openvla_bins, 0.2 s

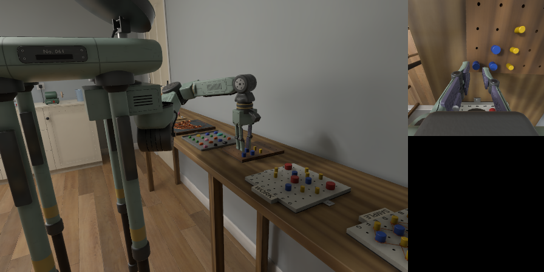R 164 37 992, 4 96 28, 89 -16 42, 26. Base. Camera 383, -4 -96 -28

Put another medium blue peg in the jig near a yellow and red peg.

128 131 131 128 128 128 56 128 128 128
